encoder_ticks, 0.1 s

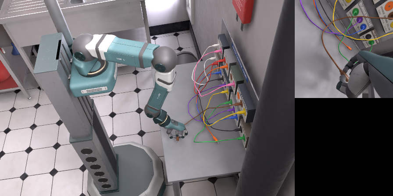R joints 26 82 118 -59 -25, 389 -163 39, -5 -26 -97, 99 -11 -2, 2, tips 18 34 106, 18 58 107, 7 44 64. Torso joints 900. Camera 326 -975 1359, -4 64 -76, 99 -9 -13
2346,2986,3393,1376,1765,2,18,34,106,18,58,107,7,44,64,900

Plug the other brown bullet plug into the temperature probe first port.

2290,2888,3435,1470,1685,0,19,38,104,19,54,105,7,44,63,900
